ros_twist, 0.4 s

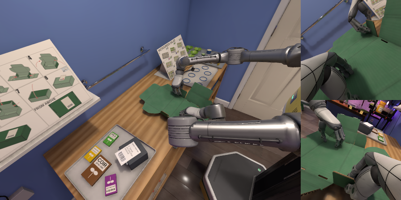R 667 -109 58, -21 -8 -97, 2 100 -8, 0, tips 17 37 133, 24 50 133, 7 52 135, -11 50 130. L 516 50 20, 16 0 -99, -99 0 -16, 53, tips 13 -16 134, 25 -85 135, 7 -85 135, -11 -86 131. Base. Camera 346 639 762, 46 -55 -69, -80 -60 -5

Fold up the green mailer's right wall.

right_twist: {linear: {x: 0.006, y: 0.006, z: -0.040}, angular: {x: -0.21, y: -0.05, z: -0.02}}
right_gripper: {position: 0.000}
right_thumb: {thumb_x: -0.004, thumb_y: -0.016, thumb_z: 0.010}
right_index: {index_x: 0.001, index_y: 0.007, index_z: 0.005}
right_middle: {middle_x: 0.000, middle_y: 0.000, middle_z: 0.000}
right_ring: {ring_x: 0.000, ring_y: 0.004, ring_z: 0.003}
left_twist: {linear: {x: 0.004, y: 0.001, z: 0.000}, angular: {x: 0.01, y: 0.31, z: -0.01}}
left_gripper: {position: 0.057}
left_thumb: {thumb_x: 0.000, thumb_y: 0.000, thumb_z: 0.000}
left_index: {index_x: 0.000, index_y: 0.000, index_z: 0.000}
left_middle: {middle_x: 0.000, middle_y: 0.000, middle_z: 0.000}
left_ring: {ring_x: 0.000, ring_y: 0.000, ring_z: 0.000}
cmd_vel: {linear: {x: 0.000, y: 0.000}, angular: {z: 0.000}}
